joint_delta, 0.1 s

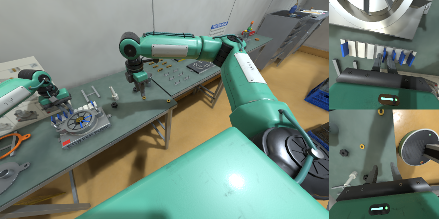R joints 97 36 -87 107 97 -95 -27, 547 -130 161, 0 0 -100, -99 -14 0, 38. L joints 84 34 -87 70 -95 89 -135, 726 251 42, 0 0 -100, -15 99 0, 18. Torso joints 576. Base. Camera 124 -36 522, 56 -31 -77, -48 -88 0

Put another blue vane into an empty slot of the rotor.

L500498500497500500499482 B500500500
